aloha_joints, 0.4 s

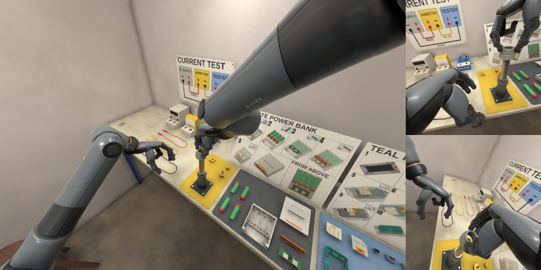R joints 164 26 -144 117 -154 -5 -12, 491 30 231, -4 21 -98, 92 39 4, 26, tips 17 21 124, 25 63 125, 6 63 124, -13 41 61. L joints 9 41 0 130 69 -85 25, 483 176 150, -20 -42 -89, -91 41 2, 60, tips 17 -8 124, 27 -85 125, 6 -85 125, -13 -40 66. Torso joints 589. Base. Head 3 38. Camera 136 6 574, 79 4 -61, 5 -100 0
[0.160, 0.707, 0.004, 2.273, 1.200, -1.487, 0.428, 0.62, 0.017, -0.008, 0.124, 0.027, -0.085, 0.125, 0.006, -0.085, 0.125, -0.013, -0.040, 0.066, 2.858, 0.453, -2.508, 2.046, -2.695, -0.081, -0.217, 0.27, 0.017, 0.021, 0.124, 0.025, 0.063, 0.125, 0.006, 0.063, 0.124, -0.013, 0.041, 0.061, 0.589, 0.000, 0.000, 0.000, 0.055, 0.662]

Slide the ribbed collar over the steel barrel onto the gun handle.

[0.159, 0.707, 0.005, 2.274, 1.200, -1.487, 0.429, 0.62, 0.017, -0.008, 0.124, 0.027, -0.085, 0.125, 0.006, -0.085, 0.125, -0.013, -0.040, 0.067, 2.736, 0.584, -2.490, 2.038, -2.577, -0.065, -0.422, 0.11, 0.018, 0.026, 0.122, 0.025, 0.060, 0.124, 0.006, 0.061, 0.124, -0.013, 0.041, 0.060, 0.589, 0.000, 0.000, 0.000, 0.056, 0.662]
